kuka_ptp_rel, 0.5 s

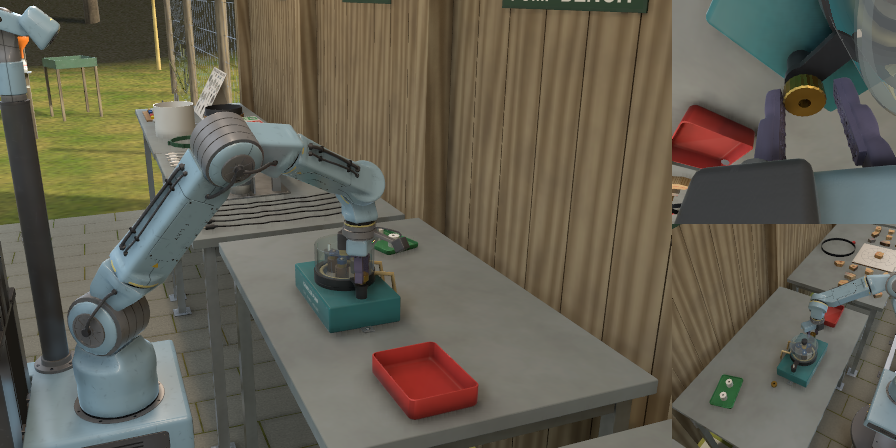R joints 38 35 55 100 -53 74 -136, 552 -5 113, 0 -1 -100, 59 81 -1, 35. Torso joints 394. Base. Camera 91 -1230 671, 30 90 -32, 95 -32 -1

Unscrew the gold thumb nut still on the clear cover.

PTP_REL {A1 -1.22, A2 -1.99, A3 -2.94, A4 1.14, A5 3.31, A6 -2.18, A7 14.68}
GRIP(35.0)
